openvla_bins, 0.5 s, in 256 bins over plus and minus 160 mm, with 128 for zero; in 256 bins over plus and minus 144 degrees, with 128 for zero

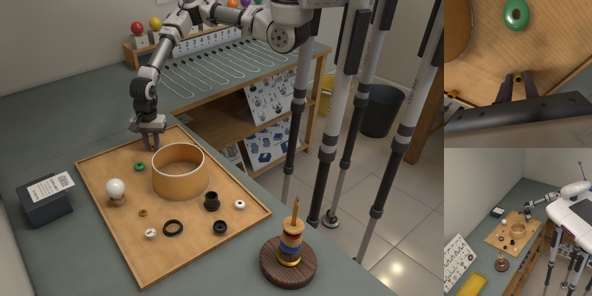R -244 -5 1214, 2 79 61, -100 -4 8, 23. Base. Camera 762, -3 -79 -61

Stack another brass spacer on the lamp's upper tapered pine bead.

155 90 63 128 128 128 42 128 128 128
